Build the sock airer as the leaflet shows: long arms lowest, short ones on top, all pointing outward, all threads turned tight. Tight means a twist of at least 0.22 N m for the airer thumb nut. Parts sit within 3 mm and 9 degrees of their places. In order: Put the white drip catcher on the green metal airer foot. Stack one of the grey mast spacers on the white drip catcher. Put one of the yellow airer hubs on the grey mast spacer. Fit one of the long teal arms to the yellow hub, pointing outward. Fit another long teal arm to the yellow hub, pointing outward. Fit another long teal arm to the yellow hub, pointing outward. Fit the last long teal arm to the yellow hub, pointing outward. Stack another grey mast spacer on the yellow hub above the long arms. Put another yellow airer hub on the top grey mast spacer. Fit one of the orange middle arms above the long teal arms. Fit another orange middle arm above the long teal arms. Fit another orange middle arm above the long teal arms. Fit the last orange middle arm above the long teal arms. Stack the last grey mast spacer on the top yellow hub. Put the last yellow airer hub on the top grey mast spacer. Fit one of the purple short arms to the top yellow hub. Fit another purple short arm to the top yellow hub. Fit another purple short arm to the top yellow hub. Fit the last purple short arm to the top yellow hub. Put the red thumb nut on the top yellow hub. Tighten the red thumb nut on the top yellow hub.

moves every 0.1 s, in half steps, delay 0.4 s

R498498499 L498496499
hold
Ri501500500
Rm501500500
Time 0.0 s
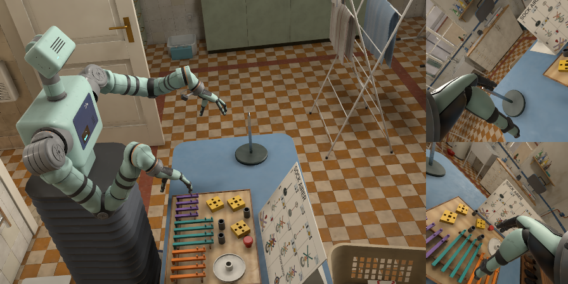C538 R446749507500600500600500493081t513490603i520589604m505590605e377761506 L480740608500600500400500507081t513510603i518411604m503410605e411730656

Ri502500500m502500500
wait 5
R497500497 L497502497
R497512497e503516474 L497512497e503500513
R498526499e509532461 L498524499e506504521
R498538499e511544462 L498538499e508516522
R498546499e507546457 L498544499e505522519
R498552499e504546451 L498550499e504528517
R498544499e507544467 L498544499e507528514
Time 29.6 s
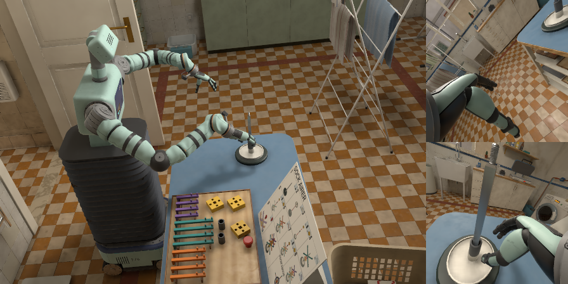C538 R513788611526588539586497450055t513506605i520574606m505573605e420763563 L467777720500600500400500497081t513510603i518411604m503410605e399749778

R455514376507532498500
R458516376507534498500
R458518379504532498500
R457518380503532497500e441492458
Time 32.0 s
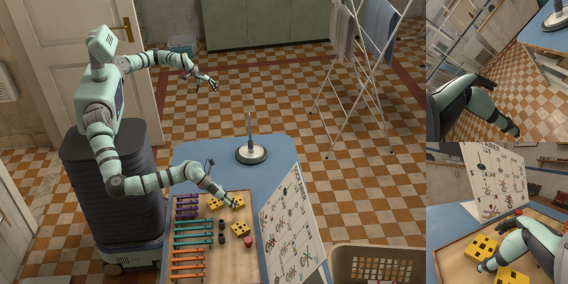C538 R491800540551582525544500410070t513498605i520580606m506581605e385762533 L467777720500600500400500497081t513510603i518411604m503410605e399749777

R512518507t500507500i500492500m500492500
R505510504t500511500i500489500m500488500
Rt500510500m500495500
Rt500503500i500496500m500495500
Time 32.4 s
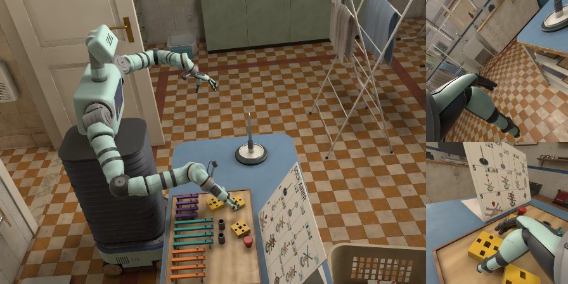C538 R495806542551583525544500410070t513498605i520580606m506581605e389766537 L467777720500600500400500497081t513510603i518411604m503410605e399749777

Rt500503500
Rt501516499i499492500m499491499
Rt502529496i499486499m499486497
Rt502533494i499484498m499484496
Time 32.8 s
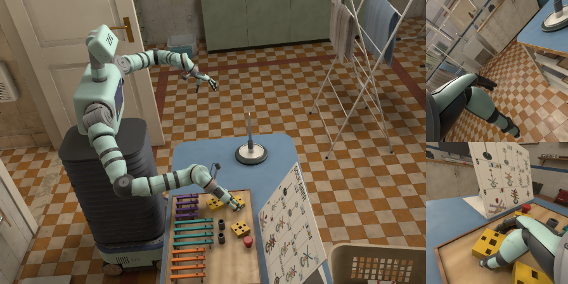C538 R496808542551583525544500410054t513506605i520571606m506572605e390767538 L467777720500600500400500497081t513510603i518411604m503410605e399748777

Rt502533492i499483497m500483495
hold
R497488500t502531493m500484496
R497478500t502529495i499486498m499485497
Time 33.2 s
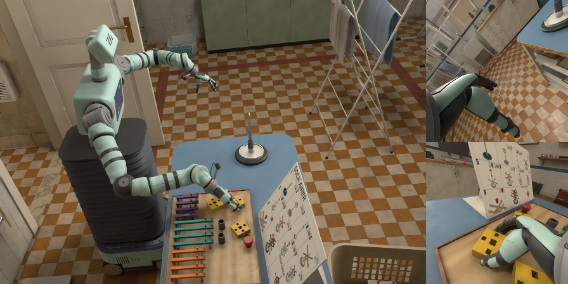C538 R496808542551582525544500410050t513507605i520570606m505570605e390767538 L467777720500600500400500497081t513510603i518411604m503410605e399748777

R499468502t501524497i499489499m499488498
R499464502t501518498i499492499m499491498
R499470502t500513499i500494500m500494499
R497480500t500510500i500496500m500495500
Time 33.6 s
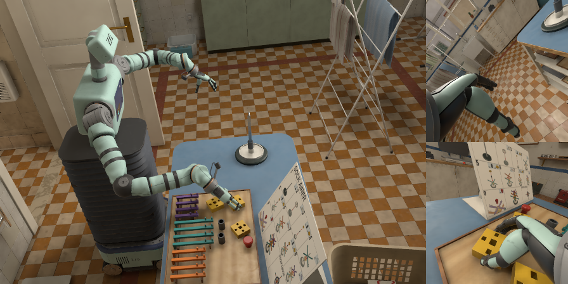C538 R496806542551582525544500410050t513507605i520569605m506570605e390766537 L467777720500600500400500497081t513510603i518411604m503410605e399748777

R497488500t500511500i500495500
Rt501517498i499492499m500491498
Rt502525496i499488499m500487497
Rt502528495i499486498m500486496
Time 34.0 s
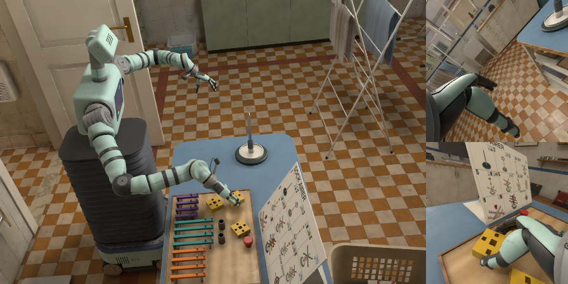C538 R496801542551582525544500410052t513506605i520570605m505570605e390764536 L467777720500600500400500497081t513510603i518411604m503410605e399748777

R499492502500498500500m500486497
R503470513500492500500t501525496i499488498m500487497
R508444525500486500500t501523497i499489499m499488498e515472492
R515418544499478502500t501521497i499490499m499489498e525462492
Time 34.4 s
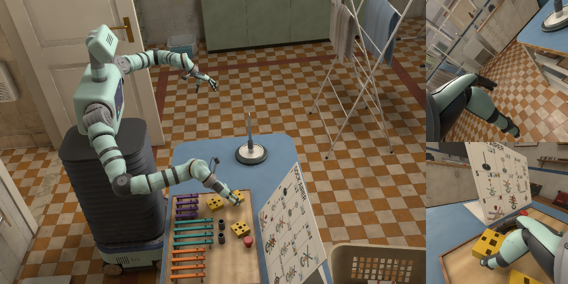C538 R496801542551582525544500410050t513507605i520570605m506570605e390764536 L467777720500600500400500497081t513510603i518411604m503410605e399748777

R524400562499470502500t501519498i500491499m499490498e535458498
R528398573500462500500t501518498e542458506
R531402575500460500500m500491498
R533404579500458500500t501517499i499492500
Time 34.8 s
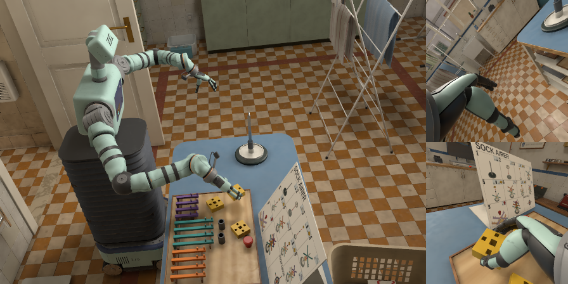C538 R498790548548583530553500415051t513506605i519570605m505570605e393759534 L467777720500600500400500497081t513510603i518411604m503410605e399749778

R536408585500456500500
R539412587500458500500
R541420591500460500500t501520498i500491499m500490498
R543426596500460500500t502524497i500489499m500489498
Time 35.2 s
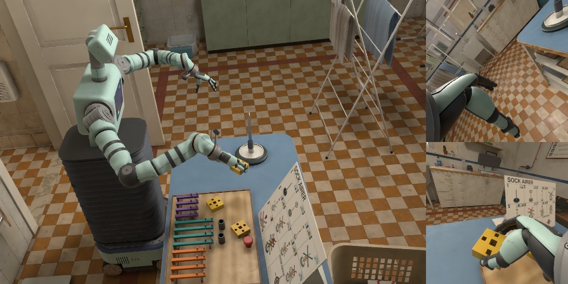C538 R506767567535583543578500437051t513506605i520569605m505569605e402750537 L467777720500600500400500497081t513510603i518411604m503410605e399748777

R543432601500464500500t502526496m500488497
R542444606500472500500i499489499
R538458607500480500500t502524497
R528474594500490497500
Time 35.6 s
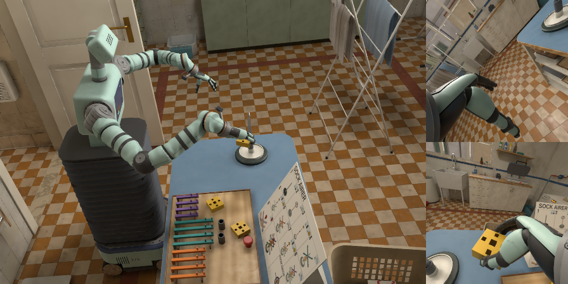C538 R514752585521584550592501460051t513506605i520569605m506569605e418743548 L467777720500600500400500497081t513510603i518411604m503410605e399748777

R517490574t502521497i499490499m499489498
R503500549t501521498m499490498
R495502527500500500500t501520498i499491499
R494500510m500490498
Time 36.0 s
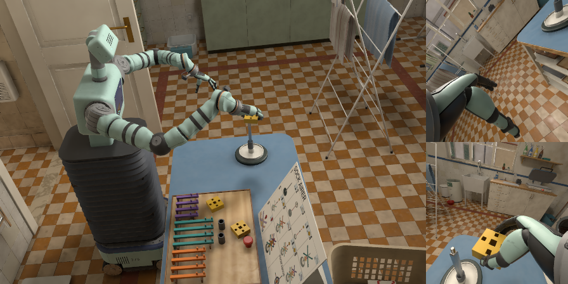C538 R523744609512584553597501476050t513506605i520569605m506569605e430737564 L467777720500600500400500497081t513510603i518411604m503410605e399748777

R496498502
Rt501522497i500490499
hold
hold
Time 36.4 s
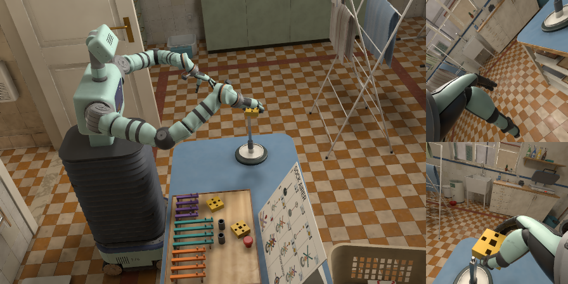C538 R523744615512584553597501476051t513506605i519569605m505569605e432737568 L467777720500600500400500497081t513510603i518411604m503410605e399748778

hold
Rt501520498
R495496496
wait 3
R492500509
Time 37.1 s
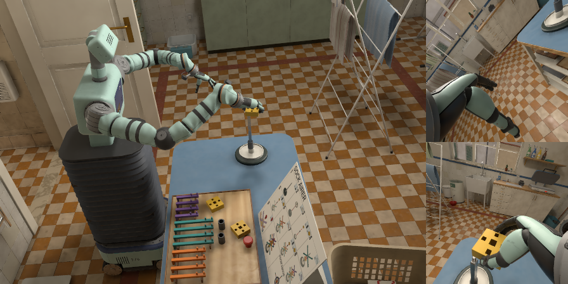C538 R523744615512584553597501476051t513506605i520569605m505569605e432737568 L467777720500600500400500497081t513510603i518411604m503410605e399748778

R486504520501500498500
R483506527503500500500
R480506533503500500500
R483504527
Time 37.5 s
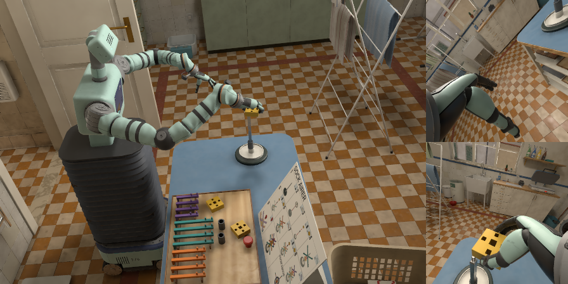C538 R522745615512584553597501476051t513506605i520569605m505569605e432737568 L467777720500600500400500497081t513510603i518411604m503410605e399748778

R490502515
R495506506
R496512502
R496518499
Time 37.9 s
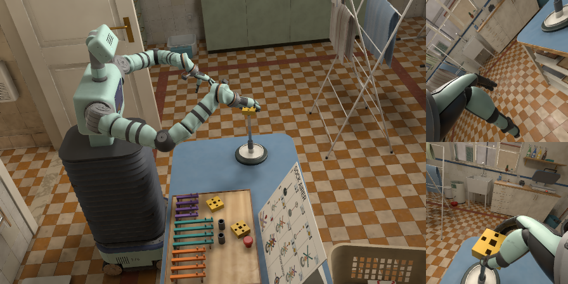C538 R519747622513583554597500476051t513506605i520569605m505569605e432740568 L467777720500600500400500497081t513510603i518411604m503410605e399748778

R496522499501500498500
R498524499
R498526499
R497532497
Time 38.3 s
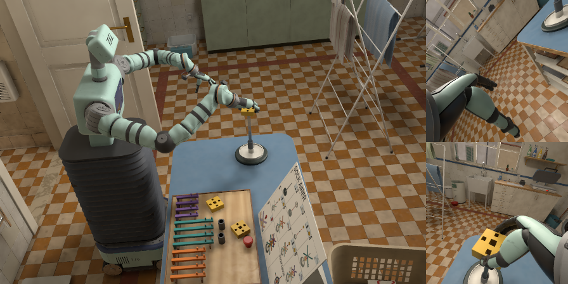C538 R519750623513583554597501476051t513506605i520569605m505569605e431742568 L467777720500600500400500497081t513510603i518411604m503410605e399748778

R496538499
R497548500
R497562500
R497578497
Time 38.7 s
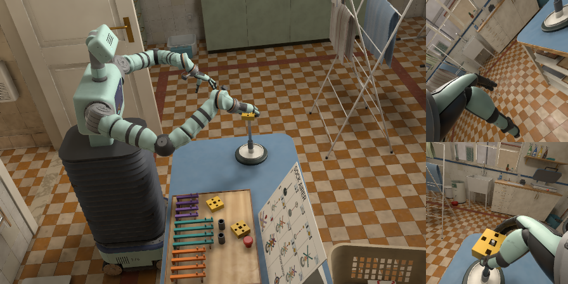C538 R519757623513583554597500476051t513506605i520569605m506569605e430746567 L467777720500600500400500497081t513510603i518411604m503410605e399748778

R497586497
R497580500
R497568500
R497548497
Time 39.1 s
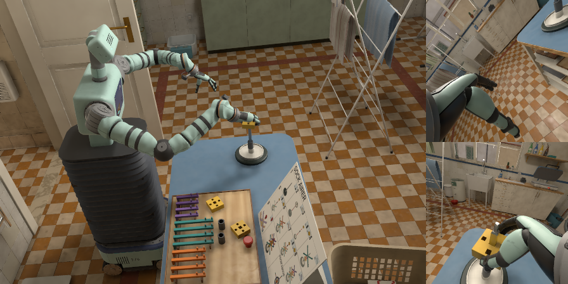C538 R519771623513583554597500476051t513506605i520569605m506569605e427753567 L467777720500600500400500497081t513510603i518411604m503410605e399748778

R496530499
R496514499
hold
hold
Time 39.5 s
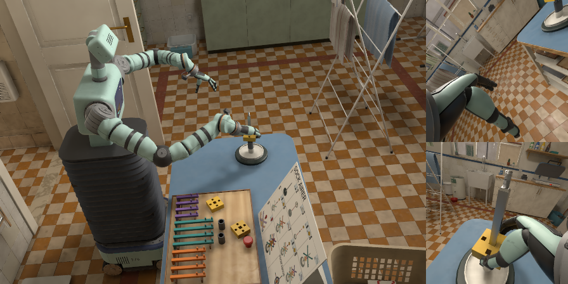C538 R519786623513583554597500476051t513506605i520569605m506569605e425761569 L467777720500600500400500497081t513510603i518411604m503410605e399748778

hold
Rt500510500i499495500m500495500
Rt500499500i500499500m500499500
R497496497i500501500m500501500
Rt500499500i500502500m500501500
Rt500498500i500502500m500502500
R497494497t500497500i500503500m500503500
R497486495t500494500i500507500m500508500
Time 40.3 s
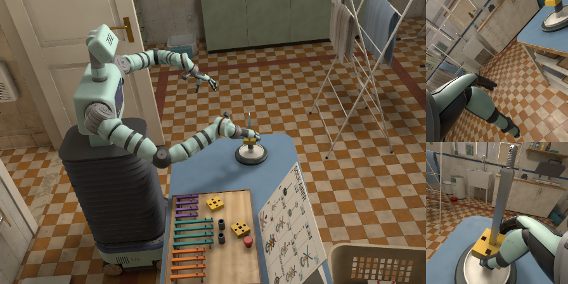C538 R519789622513583554597500476054t514504605i520571605m506571605e424761569 L467777720500600500400500497081t513510603i518411604m503410605e399748778

R495478488t499496500
R493468481
R489464475t499503500i500497500m500496500
R484470463t500509500i500491500m500489500
R476484451t500511500i500489500m500488500
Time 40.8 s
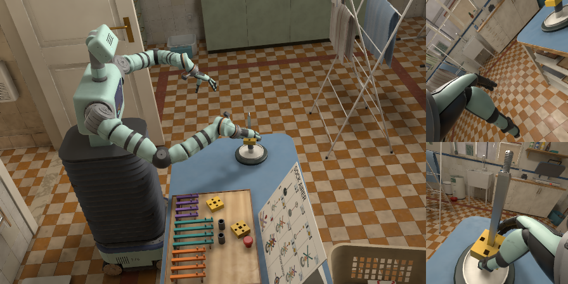C538 R518787621513583554597500476066t513499605i520577606m506578606e424761568 L467777720500600500400500497081t513510603i518411604m503410605e399748778

R461494434t500511500i500489500m500488500
R450500417499502502500t500511500i500489500m500487500
R440506400492514504500t500510500i500488500m500488500
R433508392484526507500t500510500i500494500m500494500
